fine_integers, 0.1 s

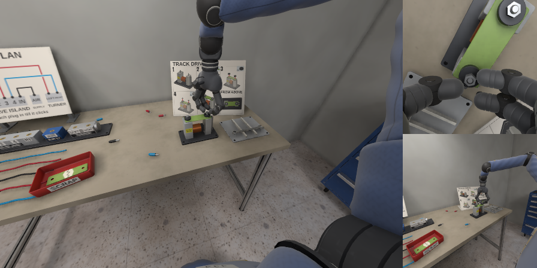R 638 -183 122, 0 0 -100, 87 49 0, 13, tips 0 -19 159, 15 17 160, -15 16 159. Base. Head -14 40. Camera 137 -26 434, 74 -18 -65, -24 -97 0
63832,-18278,12168,15807,27120,26,1254,0,-1860,15892,1517,1684,16004,-1517,1604,15949,0,0,0,-2460,6965

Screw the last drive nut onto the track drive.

64106,-18085,12137,9698,29872,40,1272,0,-1760,15892,1517,1698,15996,-1517,1657,16021,1,2,-4,-2454,6966
